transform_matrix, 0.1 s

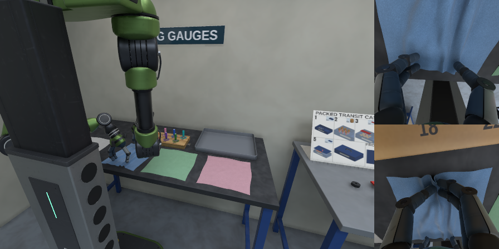R 426 38 7, 0 -2 -100, -3 -100 2, 1, tips 0 -9 144, 12 9 146, -12 9 146. L 234 51 20, 0 1 -100, -3 -100 -1, 66, tips 0 43 145, 12 -40 146, -12 -41 147. Base. Camera -465 -545 577, 89 26 -38, 28 -96 1
right matrix: 1.000 -0.028 0.002 0.426 -0.028 -0.999 -0.022 0.038 0.003 0.022 -1.000 0.007; gripper: 0.001; thumb: 0.000 -0.009 0.144; index: 0.012 0.009 0.146; middle: -0.012 0.009 0.146
left matrix: 1.000 -0.031 -0.002 0.234 -0.031 -0.999 0.014 0.051 -0.003 -0.013 -1.000 0.020; gripper: 0.066; thumb: 0.000 0.043 0.145; index: 0.012 -0.040 0.146; middle: -0.012 -0.041 0.147
base: 0.000 0.000 0.000

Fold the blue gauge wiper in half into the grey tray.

right matrix: 1.000 -0.028 0.002 0.426 -0.028 -0.999 -0.023 0.038 0.002 0.023 -1.000 0.006; gripper: 0.004; thumb: 0.000 -0.011 0.145; index: 0.012 0.010 0.146
left matrix: 1.000 -0.031 -0.002 0.234 -0.031 -0.999 0.014 0.051 -0.003 -0.014 -1.000 0.015; gripper: 0.067; thumb: 0.000 0.042 0.145; index: 0.012 -0.041 0.146
